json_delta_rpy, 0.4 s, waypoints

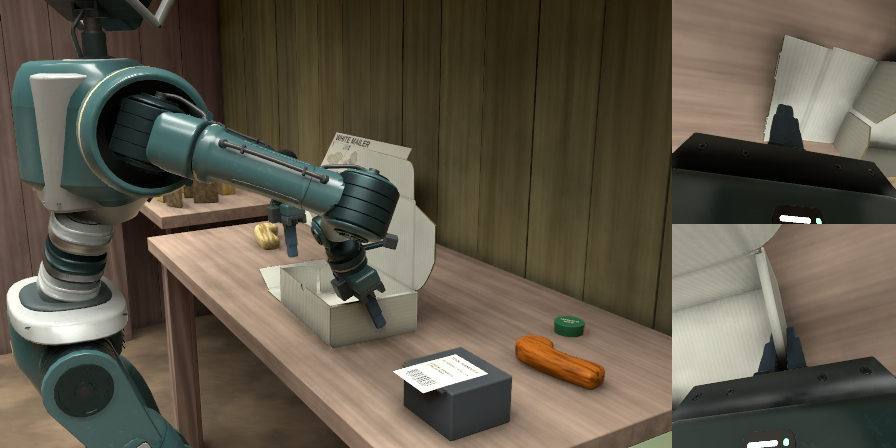R 463 -155 39, 42 -2 -91, -7 -100 -1, 9. L 480 248 65, 5 -9 -99, -6 -99 9, 0. Base. Camera -193 -1217 543, 46 85 -25, 88 -48 -1

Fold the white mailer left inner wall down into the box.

{"right": {"position": {"x": -0.5, "y": -0.6, "z": -5.0}, "rotation": {"roll": 0.2, "pitch": 0.2, "yaw": 0.0}, "grip": 0.07}, "left": {"position": {"x": 2.4, "y": 37.0, "z": -6.0}, "rotation": {"roll": 4.7, "pitch": 2.8, "yaw": 0.6}}, "base": {"forward": -0.1, "left": -0.1, "turn_left": 0.0}}
